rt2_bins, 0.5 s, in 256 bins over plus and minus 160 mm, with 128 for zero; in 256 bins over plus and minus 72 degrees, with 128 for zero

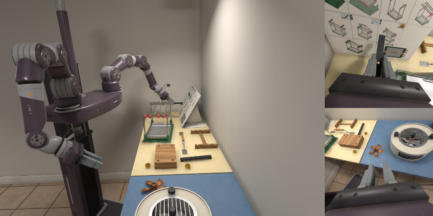R 330 -358 219, 58 49 -64, 65 -76 0, 26. L 320 685 161, 68 18 -71, 26 -97 0, 18. Base. Camera 799 -877 631, -33 89 -30, 94 33 -5

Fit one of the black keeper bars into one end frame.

0 128 128 128 128 128 128 184 115 69 196 128 128 126 255 128 128 128
